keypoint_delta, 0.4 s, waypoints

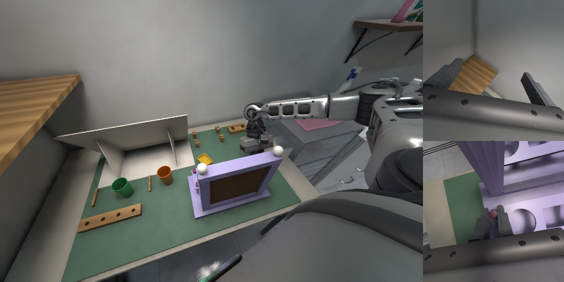R 177 458 312, 13 87 -48, -96 -1 -27, 15. L -364 -229 283, -64 45 62, 70 0 72, 110. Base. Head -29 46. Camera 577, 0 72 70, 100 0 0

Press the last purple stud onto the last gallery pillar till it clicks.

R500511500486499496514499504 L500500500 B500500500
